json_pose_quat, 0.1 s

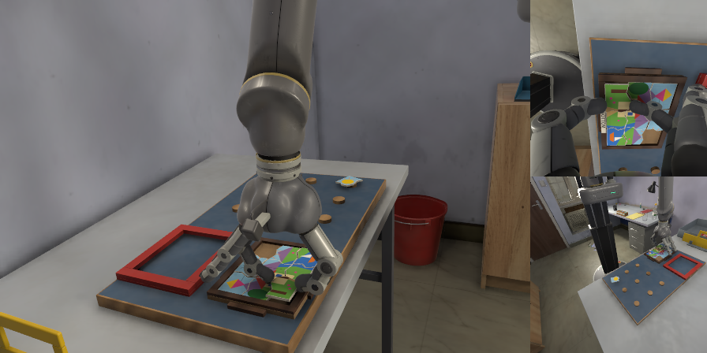R 395 344 805, 4 0 -100, 97 22 4, 34, tips 0 -30 158, 30 116 164, 0 27 160, -30 116 164. Base. Camera 37 768 1182, 62 -70 -35, -77 -63 -9
{"arm": {"position": [0.395, 0.344, 0.805], "rotation": [0.015, 0.623, 0.782, 0.015], "gripper": 0.034, "thumb": [0.000, -0.030, 0.158], "index": [0.030, 0.116, 0.164], "middle": [0.000, 0.027, 0.160], "ring": [-0.030, 0.116, 0.164]}, "base": [0.000, 0.000, 0.000]}

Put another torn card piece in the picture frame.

{"arm": {"position": [0.394, 0.343, 0.802], "rotation": [0.021, 0.624, 0.781, 0.011], "gripper": 0.031, "thumb": [0.000, -0.028, 0.157], "index": [0.030, 0.120, 0.161], "middle": [0.000, 0.026, 0.159]}}
